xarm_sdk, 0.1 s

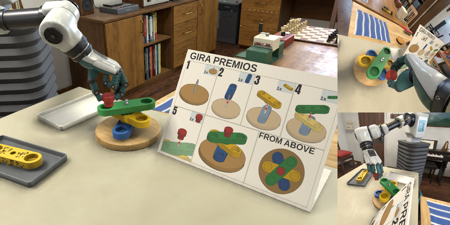R 448 -604 160, 0 0 -100, 97 24 0, 30, tips 15 25 124, 23 69 125, 6 69 125, -10 43 56, -22 42 51. Base. Camera 531 -1498 544, 8 89 -44, 100 -9 0
arm.set_servo_cartesian([448.0, -603.9, 159.8, 180.0, 0.2, 103.7])
arm.set_gripper_position(262)
arm.move_thumb(14.8, 24.8, 124.0)
arm.move_index(23.5, 69.5, 125.3)
arm.move_middle(6.4, 69.4, 124.7)
arm.move_ring(-10.0, 43.0, 55.8)
arm.move_little(-21.9, 41.9, 51.1)
base.move(0.0, 0.0, 0.0)

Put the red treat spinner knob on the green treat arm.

arm.set_servo_cartesian([469.5, -576.0, 173.9, 180.4, 0.0, 113.2])
arm.set_gripper_position(128)
arm.move_thumb(16.1, 43.7, 119.1)
arm.move_index(22.9, 59.1, 122.2)
arm.move_middle(5.4, 60.2, 121.7)
arm.move_ring(-10.2, 43.3, 55.6)
arm.move_little(-21.6, 41.9, 51.2)
